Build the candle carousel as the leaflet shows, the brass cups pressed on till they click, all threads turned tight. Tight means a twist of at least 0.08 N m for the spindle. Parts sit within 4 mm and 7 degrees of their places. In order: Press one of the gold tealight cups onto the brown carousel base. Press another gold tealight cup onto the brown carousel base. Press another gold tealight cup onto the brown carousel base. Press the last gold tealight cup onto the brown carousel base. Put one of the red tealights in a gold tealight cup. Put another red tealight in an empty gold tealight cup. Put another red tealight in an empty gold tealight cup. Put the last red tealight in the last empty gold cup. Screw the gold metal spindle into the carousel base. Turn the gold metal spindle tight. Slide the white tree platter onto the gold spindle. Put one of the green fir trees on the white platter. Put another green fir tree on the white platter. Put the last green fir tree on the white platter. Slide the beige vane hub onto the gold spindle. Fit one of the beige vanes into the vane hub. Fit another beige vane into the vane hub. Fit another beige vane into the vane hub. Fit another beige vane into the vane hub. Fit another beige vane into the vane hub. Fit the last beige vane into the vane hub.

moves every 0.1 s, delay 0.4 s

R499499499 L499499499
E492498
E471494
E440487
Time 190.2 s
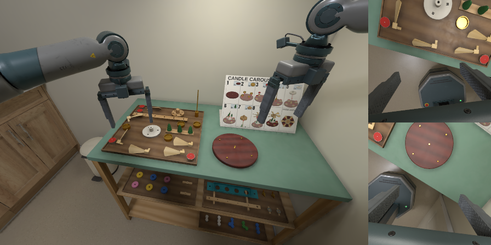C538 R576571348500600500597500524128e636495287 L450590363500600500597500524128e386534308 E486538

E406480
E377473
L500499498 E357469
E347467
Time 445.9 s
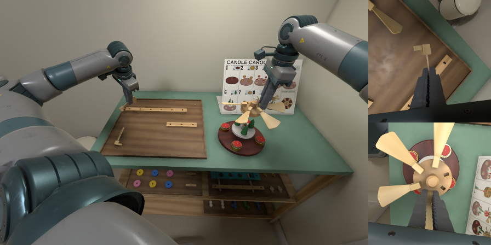C543 R578592371499600500516500599011e598538288 L431611406484597519424476560002e376561341 E540543

R496499493499523500500 L537468463478461498500
R497499495500515500500 L537473463476462501500
L538478462475463504500e520479513
R499500497500503500510 L540482461474463506500
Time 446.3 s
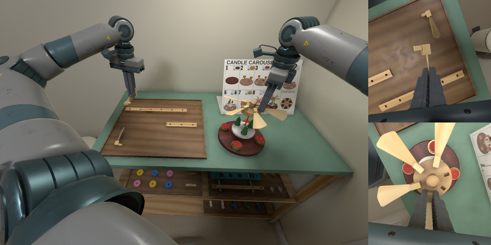C543 R576592368499600501558500581011e602539286 L441595396493599491403495524002e383547348 E540543

R500500498500501500507 L543486460474464508500
R500494498 L545489458473466510500
R500482498 L547491457472467512500
R499473497501495500500 L547492457471469514500e520491512
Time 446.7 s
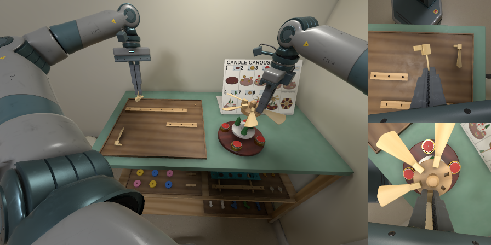C543 R575592366499600501574500568011e603539285 L452587386502595468401497486002e389537352 E540543

R497470495503486500500 L546493458470470516500e520494512
R493472493504475500527 L543493460469472518500e521494512
R491475492506466500500 L540492463468474520500e521496512
R489476491506460499500 L538490466469477520500
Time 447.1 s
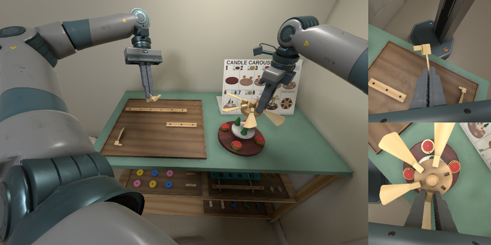C543 R575591366499600501575500566018e603538285 L468582371512580441418474448002e395533355 E540543

R487477490507457498500 L538490467471481520500
R486478489507457497500 L541488464473484519500
R485479488508457497500 L547485459473486520500
R484481486508457496500 L549482457473487520500e535482512
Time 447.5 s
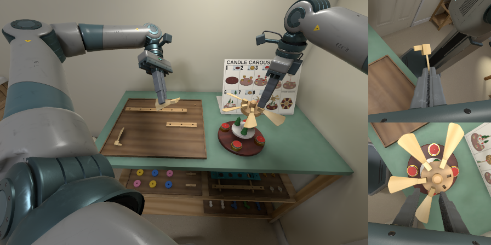C543 R573582365498600505557497582045e604533284 L483579358521559422446440441002e401530359 E540543

R482483485507458495500 L546481459473489520500e540476511
R482486485507459495500 L538482467476491518500e537477508
R482488486507461494500 L527485476481494514500e532481506
R484491487507461494500 L517490485487496510500e523487504
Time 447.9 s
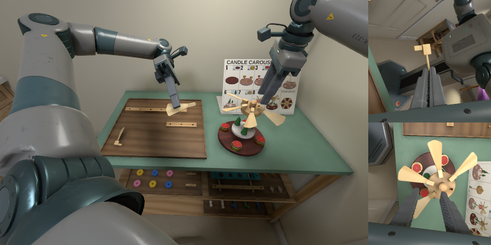C543 R569574362497599512511489599045e608530280 L496575347527536411474413457002e409527363 E540543

R484492488508460493500 Le514492502
R483493487508459492500
R483494487508458491500
R483494486508458490500 L500499498
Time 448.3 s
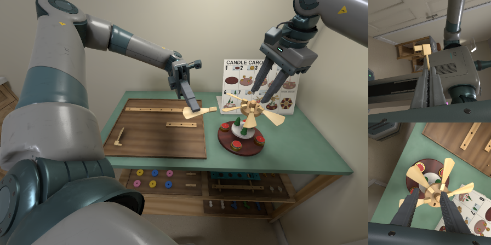C543 R563570358496598519463481591045e611529278 L510570336531516406498402482002e421519366 E540543

R482495486508458489500
R481496485509459488500
R480496484509459488500
R481496484509459487500
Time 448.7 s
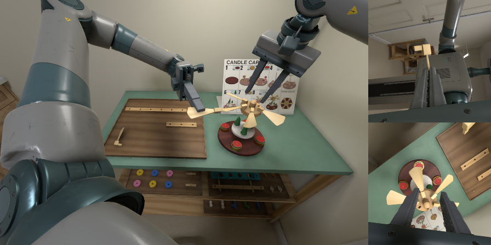C543 R557568354495597526424479562045e614529276 L512568334532512406503401489002e424517366 E540543

R481496484509460487500
R482496485509460486500
R483496486509460485500
R484496487509460484500
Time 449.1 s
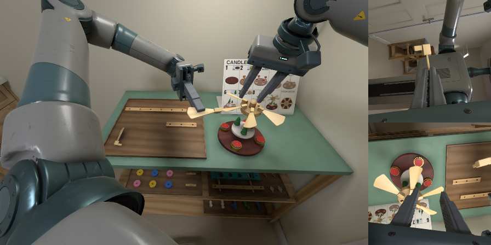C543 R551566350494594532402488518045e616529274 L512568334532512406503401489002e424517366 E540543

R484496487509461483500
R485496487509462483500
R486496488509463483500
R483495487509464483500
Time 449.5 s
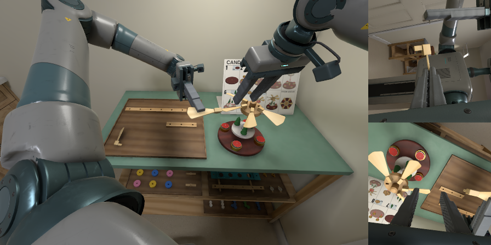C543 R545565345492592539405505471045e617529273 L512568334532512406502401488002e424517366 E540543

R478493483509464482500
R474491479509464481500
R474490478510464480500
R476490480509466480500
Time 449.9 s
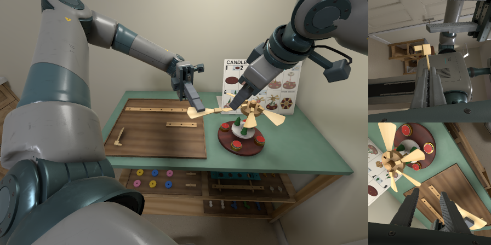C543 R540564342492589545430527434045e617527273 L512568334532512406502401488002e424517366 E540543

R480491483509468481500
R485492487507474484500
R489494490506480488500
R493495493503487492500
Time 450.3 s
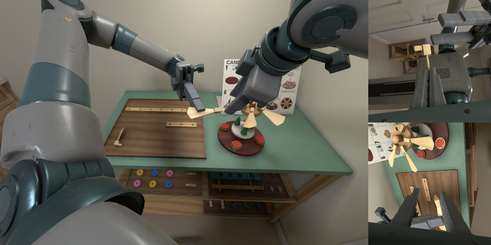C543 R532562336491586551470546417045e615524273 L512568334532512406502401489002e424517366 E540543

hold
hold
hold
hold
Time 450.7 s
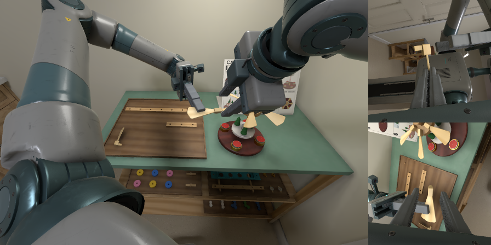C543 R527560332490583555505556417045e613520273 L512568334532512406502401488002e424517366 E540543

L500499498
hold
R500499499
L500499498
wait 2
R500506503501500500483 L500499498
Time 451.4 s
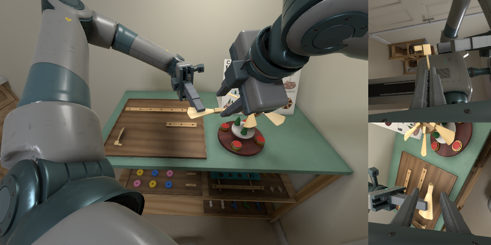C543 R525559331490582556514557419045e613519273 L512568334532512406502401488002e424517366 E540543

R499514507501501500500
R498521511
R498523513500502500500
R498521512
R499518510500502500500
R499511505
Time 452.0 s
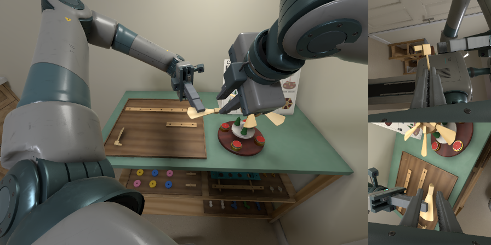C543 R525561332490582556514557419028e613520274 L512568334532512406502401488002e424517366 E540543

R500505502500501500472
hold
hold
hold
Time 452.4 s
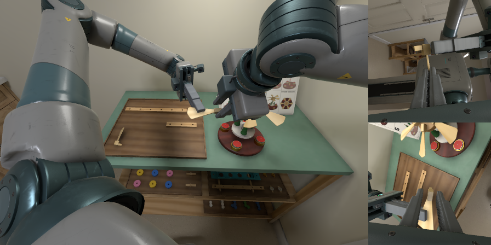C543 R525568337491582556513557419028e611525276 L512569334532512406502401489002e424517366 E540543

L500499498500500500522
hold
hold
hold
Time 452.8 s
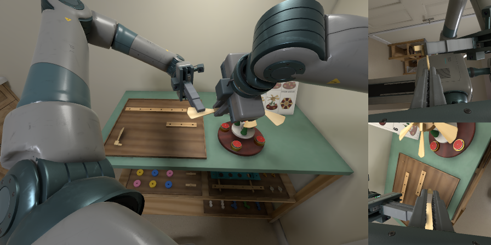C543 R525570338492582556512557418011e611526277 L512568334532512406502401489002e424517366 E540543

R500499497 L499499500
R503500489 L497498508
R507501483500501501500 L493497518501500500500
R514502487497509506500 L487497528502500499500
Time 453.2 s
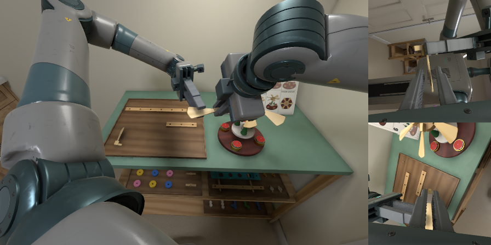C543 R525570338492582556512557419011e611526277 L512568334532511406502401489024e424517366 E540543

R522502499493519512500 L480500534504502498531
R530502515490528517500 L466510531512507495500
R535501526490533519500 L452520526520512491500e485506497
R534501528490532517500 L442522520524516489500e475507493
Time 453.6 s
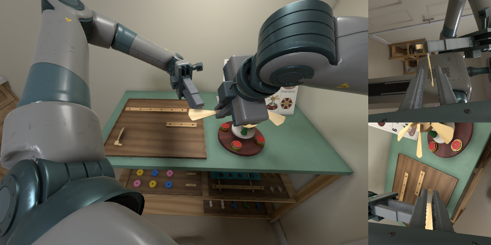C543 R526570335492582556511557419011e612526276 L511568338532512406502401488024e424517366 E540543

R530499525492530515500 L438519518525518488500
R525499520492531515500 L436515518526521488500
R523500518491534515500 L434512519528524487500
R523500517490537516500 L432510521528528488500
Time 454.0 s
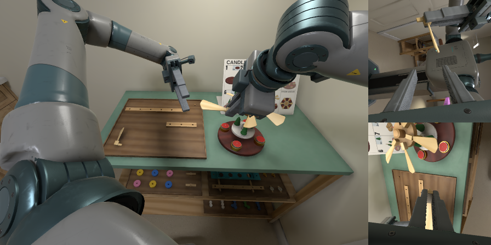C543 R535571340492587549475546415011e616530274 L499572348526523406494404474055e421518365 E540543

R523500518490538515500 L431510522528530488500
R524500519490539515500 L432514523527532490500e473501484
R525500520490539514500 L434521523526534491500e476495482
R526500520490540513500 L439530522524537493500e482488483
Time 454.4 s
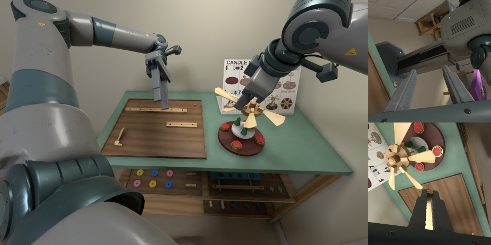C543 R544571347493590542438529427011e618533274 L478578355510548413472417451055e410520361 E540543

R527500521490540511500 L444538521523538494500e485486483
R527500521490540510500 L450546520521539496500e488484484
R526501521491540509500 L454552519520540498500e492484486
R524501519491541508500 L461557517518540500500e493493491
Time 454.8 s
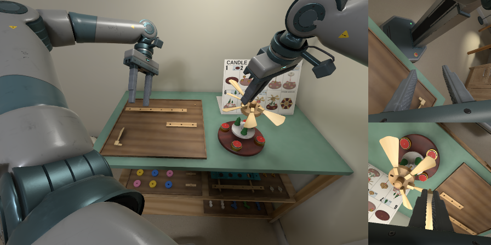C543 R552571354494594533409508460011e616534276 L456583363490572432444439444055e399521355 E540543

R523501517491541507500 L467559516517538502500e491508496
R520502515491541507500 L474556514515535503500e491518501
R519502513492541506500 L478550512512530504500e492521503
R516503512492541504500 L484539508509523504500
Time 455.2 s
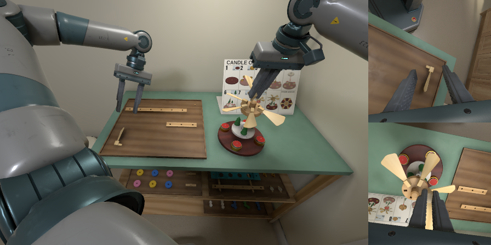C543 R561572362496597524400494506011e611533279 L439599370469586460420454462055e394517349 E540543

R517504511492541503500 L489527505507516503500
R520510515492539502500 L495515502504510502500
R524516518493537501500
R522522516493535500500
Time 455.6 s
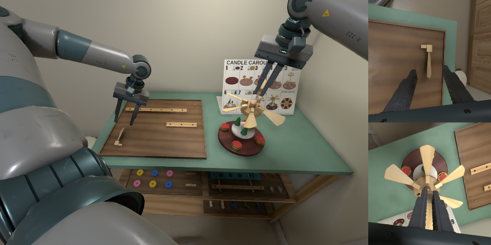C543 R568573368497599515415489552011e605532283 L430618375456589489412455488055e391521348 E540543

R515524510494532500500
R508521504496526499500
R503515499497518499500
R501509498499510499500
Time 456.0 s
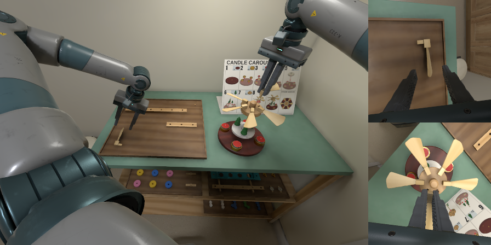C543 R575577373499600506447494585011e596531288 L428624376453588498412453497055e390523349 E540543

R500504497499505500500
hold
hold
hold
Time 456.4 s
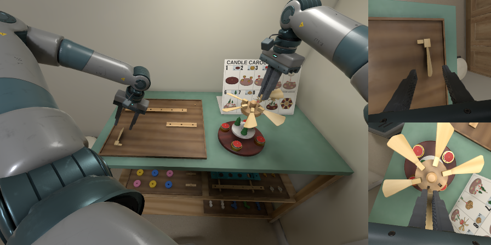C543 R578584375500600500474500597011e589534292 L428624376453588498412453497055e390523349 E540543

hold
hold
R500498497
L499498499
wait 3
R500499497501501500500 L497501498501500495487e492498492
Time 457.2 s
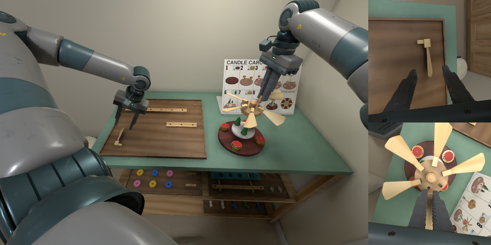C543 R578585375500600500477500597011e588534292 L428624376453588498412453497055e390523349 E540543

R500500497501503500500 L494502497501500490500e485491482
R500500496500504500500 L492504495501500485500e481479473
R499500496500504500500 L491504494501500480500e483465465
R500500497500503500500 L491505494501500476500e487457461
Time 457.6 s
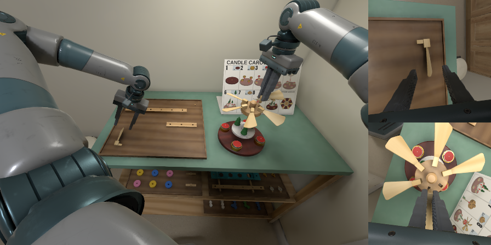C543 R578584375500600500477500597011e589534292 L428624376453588498412453497055e390523349 E540543

R500502497500503500500 L490506495501500474500e486462459
R500506498 L489509495501500475500e482477462
R500510498 L490515496502499478500
R500513498 L493524497
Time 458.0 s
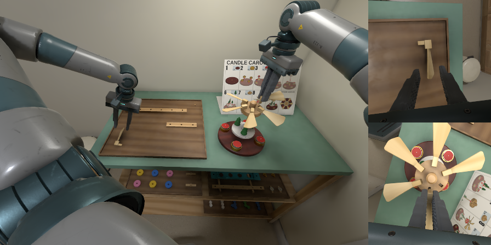C543 R578585375500600500481500598011e590535292 L425626375470595499405470496042e385517341 E540543

R500513498500499500500 L497529498
R500512499500497500500 L500528498
R501511500500495500500 L501521499
R500508499500495500500 L500511499500500500500
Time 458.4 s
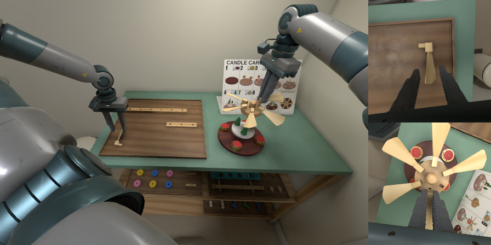C543 R578587375500600500483500599011e590536292 L422630374497600500400497496042e379507328 E540543

R499506498501496500500 L499504498500500500460
R499503498 L499500498500500500460
L500499498500500500469
R501500498500499500500
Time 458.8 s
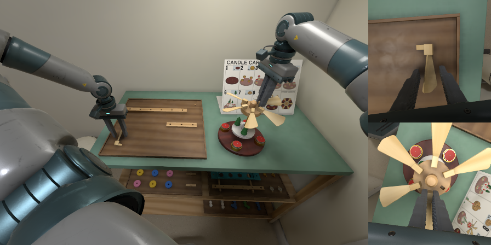C543 R578591375500600500479500598011e591538291 L421639373500600500400500495042e378512329 E540543

L500496499
L500490499
L500481499
L501474499
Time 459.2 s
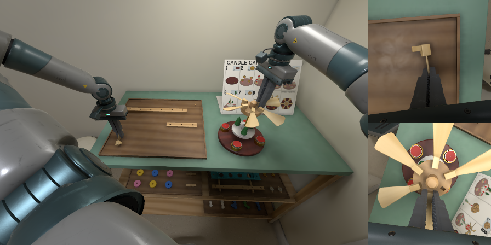C543 R578593375500600500477500597011e592540292 L421640373500600500400500495002e378513330 E540543

L501472499
L500475499
L500482499
L500490499
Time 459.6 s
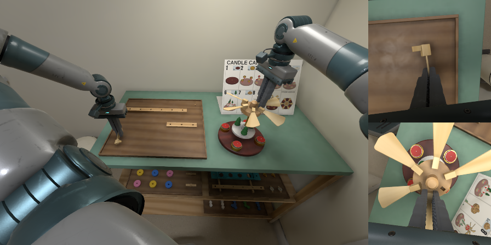C543 R578593375500600500476500597011e592540292 L421636373500600500400500495002e378511329 E540543

hold
hold
hold
R500499496500507500500 L505488496498496498500
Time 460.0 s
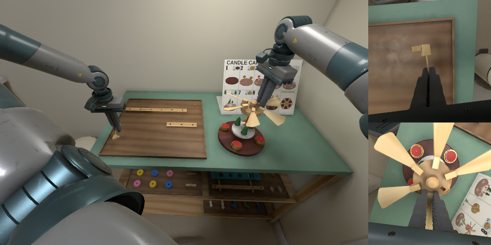C543 R578593375500600500476500597011e592540292 L421629374500600500400500495002e378506325 E540543

R501499494500514500500 L510477493494490495500
R501499491500524500500 L518459489488482492500
R500499488500532500500 L525447485483476489500
R499499487500538500500 L532439482479472488500
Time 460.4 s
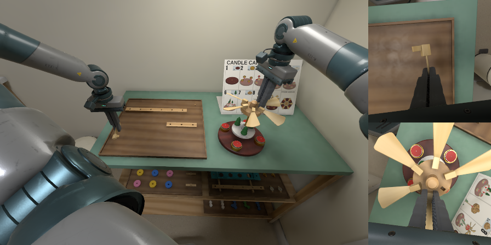C543 R578593375500600500476500597011e592540292 L421628374500600500400500495002e378506324 E540543

R498499486500541500500 L536437481476471489500
R497499486500541500500 L541439479474470490500
R496499487500541500500 L546442477472470491500
R495499488499538501500 L551449474470470493500
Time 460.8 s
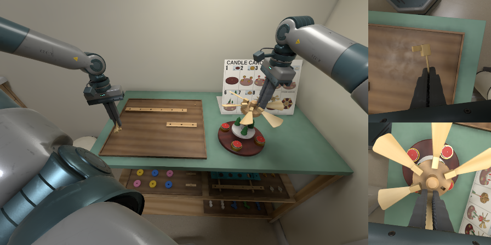C543 R578593373500600500499500600011e595540290 L426618371508599490403506478002e377503321 E540543

R495500490499533501500 L554456472467471495500
R496500492499526500500 L557465471465473497500
R497500494500518500500 L560472471464474498500
R498499496500510500500 L564480470464476499500
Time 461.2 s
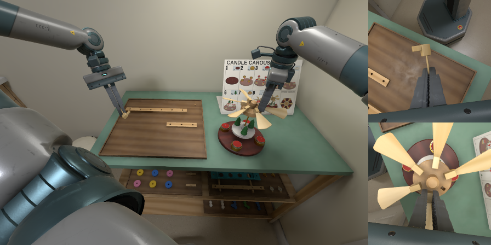C543 R577593369501600501550499587011e600540288 L441596364529590467419504441002e378500320 E540543

R500499497500505500510 L566485469464478501500
R500499497500502500507 L566488469462480502500
R500498498 L563489470461481503500
R499488498 L559489472461483504500
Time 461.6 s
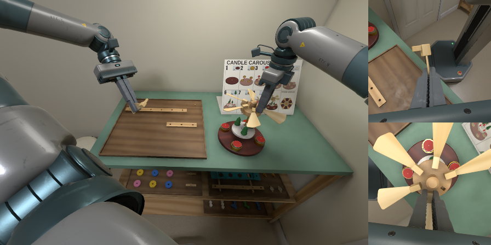C543 R575593367500600500573500569011e602540287 L460584355545572447441479422002e383500326 E540543

R499477498500498500500 L556488474462486505500
R498465495501490500500 L557486473466489505500
R497459492503481500527 L559485473470492505500
R496453490505471500500 L557482474473494505500
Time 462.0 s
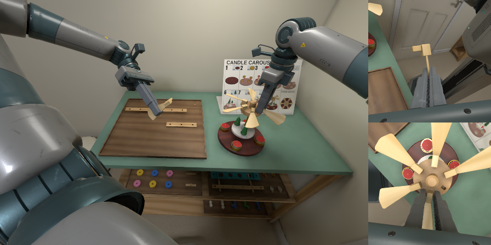C543 R575593367500600500575500566018e602540286 L481580345557547433460444427002e389504337 E540543

R496451488506464499500e506469489 L551481476474495505500
R495450487506459498500e505464487 L539483481478496504500
R494450486506458497500e505466486 L527487487483497503500
R492450486506457497500 L515492492
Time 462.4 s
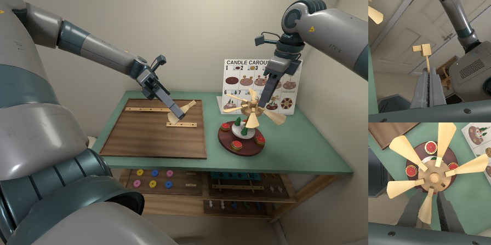C543 R575582365500600502565498576045e602535286 L501575337563523426471418450002e397511348 E540543

R492451486506458496500
R492452486507458495500
R491454485507458495500e502470485
R489456484507458494500e502470484
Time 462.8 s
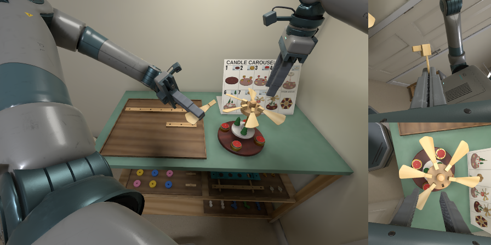C543 R572565362500600509524491597045e604524281 L513570332565508424477407471002e406513356 E540543

R487459483507458493500
R484462481507458492500
R482466480507458492500
R479470478506459491500
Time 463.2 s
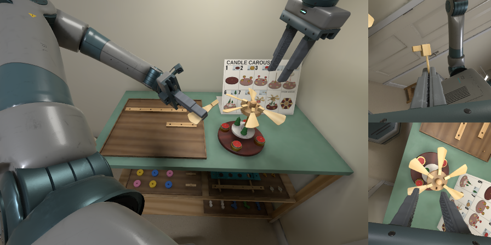C543 R570550358499599517475484596045e606515276 L515570331566506425477407472002e407514357 E540543

R476474477507459490500
R474478476507459489500
R472481476507459488500
R470485475507459488500
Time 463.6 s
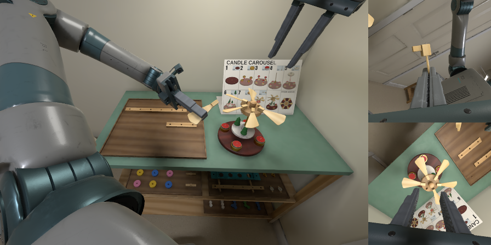C543 R564538352498597524432481571045e608507271 L515570331566506425477407472002e407514357 E540543

R468488474507460487500
R465492472507460486500
R463494471507460485500
R462496471507460485500
